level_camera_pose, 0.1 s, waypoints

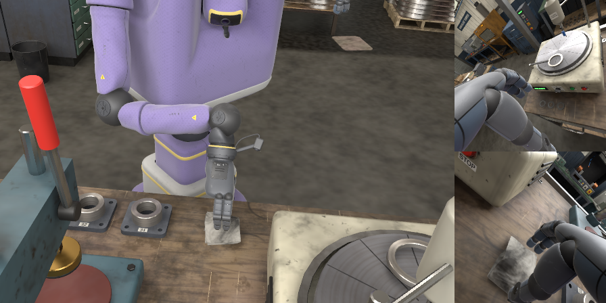R 31 670 736, 1 100 3, -11 3 -99, 66, tips 17 -1 106, 26 81 106, 7 81 106. L 195 241 882, 0 100 1, -65 -1 76, 83, tips 17 11 104, 26 -92 107, 7 -92 107. Camera 718, 3 57 82, 100 -6 0
R508668434501600503489503401066t500500500i500500500m500500500 L549560471500600501435499576083t500500500i500500500m500500500

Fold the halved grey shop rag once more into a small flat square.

R508669434501600502488502401074t500495500i500504500m500504500 L549560470500600500435500576083
